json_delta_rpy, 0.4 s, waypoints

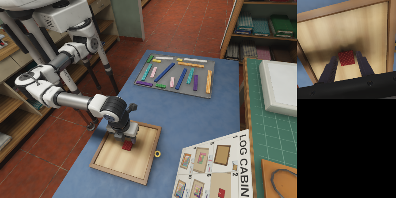R 697 -278 55, 0 0 -100, 96 29 0, 44. Base. Camera 958 -429 638, -40 50 -77, 84 54 -9

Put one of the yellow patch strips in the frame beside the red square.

{"arm": {"position": {"x": -15.6, "y": 143.8, "z": 21.7}, "rotation": {"roll": -0.2, "pitch": 0.0, "yaw": 14.9}}}
